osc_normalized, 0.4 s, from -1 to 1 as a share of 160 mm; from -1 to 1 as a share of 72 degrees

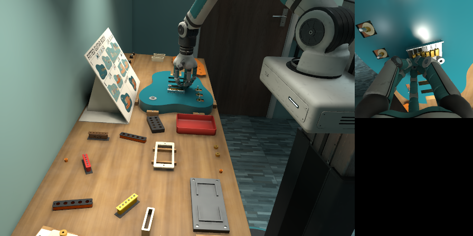R 343 -507 67, 0 0 -100, 29 -96 0, 12, tips 0 -13 146, 8 -9 145, 9 12 147, -9 11 148, -13 -5 147. Base. Camera 527 747 600, -12 -87 -49, -99 9 7

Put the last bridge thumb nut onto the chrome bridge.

[-0.001, 0.001, -0.002, -0.002, -0.002, -0.617, 1.00, 0.000, -0.008, 0.000, 0.000, 0.000, 0.000, -0.008, -0.002, -0.003, 0.000, 0.000, 0.000, 0.000, 0.001, 0.004, 0.000, 0.000, 0.000]
